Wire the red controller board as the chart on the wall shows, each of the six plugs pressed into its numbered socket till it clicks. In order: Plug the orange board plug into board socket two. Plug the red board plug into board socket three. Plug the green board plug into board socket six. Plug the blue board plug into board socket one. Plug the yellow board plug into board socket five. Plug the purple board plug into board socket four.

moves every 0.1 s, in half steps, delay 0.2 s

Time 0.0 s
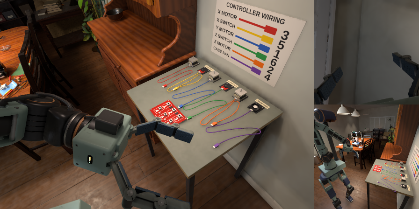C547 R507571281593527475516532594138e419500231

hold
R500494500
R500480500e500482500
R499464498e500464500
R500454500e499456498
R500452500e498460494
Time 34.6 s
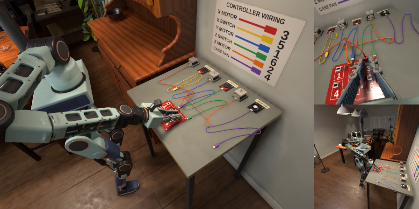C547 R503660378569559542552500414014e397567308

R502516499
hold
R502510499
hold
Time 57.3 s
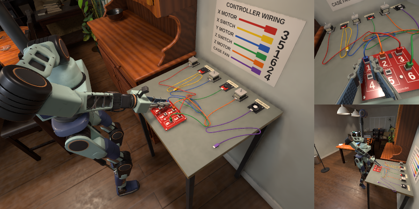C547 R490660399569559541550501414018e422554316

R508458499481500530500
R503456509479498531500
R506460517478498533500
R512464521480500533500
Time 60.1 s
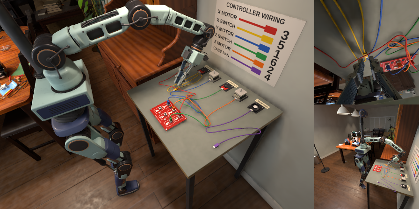C547 R513657437451581468554500416018e473563430

R489498493
R475500483
R469504479
R470508481501498502500
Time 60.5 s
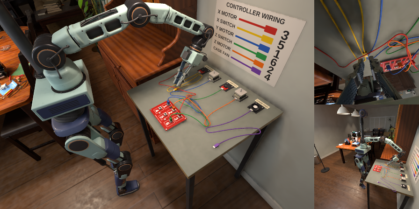C547 R511657435451581468554500416018e473561430

R476516485
R484522491
R494524494
R499520498
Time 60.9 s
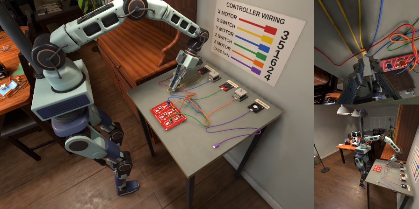C547 R505660432451581468555500416018e472554429

R506510504
R512502509
R514500510
R514500510
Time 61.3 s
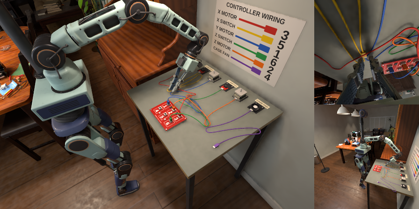C547 R505663432451581468555500416018e472556429

R514500510
R514502510
R514502510
R514502510
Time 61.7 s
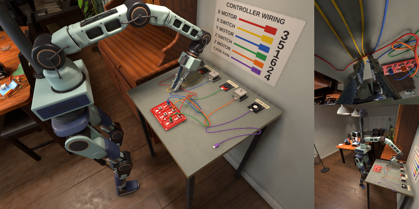C547 R508663434451581468555500416018e473561430

hold
R503500501
hold
hold
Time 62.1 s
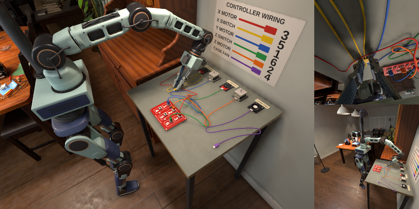C547 R511663435451581468555500416018e473565430

R497500499
R495502498
hold
hold
R499500498500500500482
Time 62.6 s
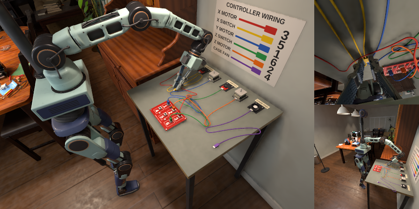C547 R510663435451581468555500416018e473564430

hold
hold
hold
hold
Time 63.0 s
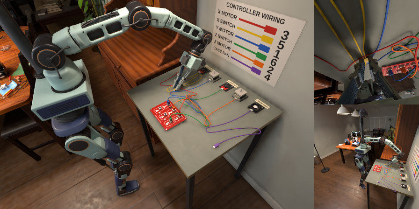C547 R510664435451581468555500416012e473564430

hold
hold
hold
R497484499501500496500
R496466495505500490500
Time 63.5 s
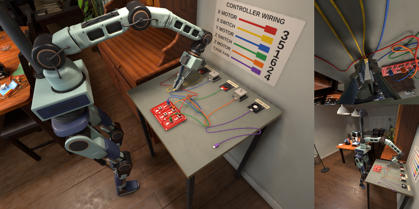C547 R510664435451581468555500416011e473564430

R493448487511500483500
R489444476515502478500
R485442465518502472500
R480446456519500470500
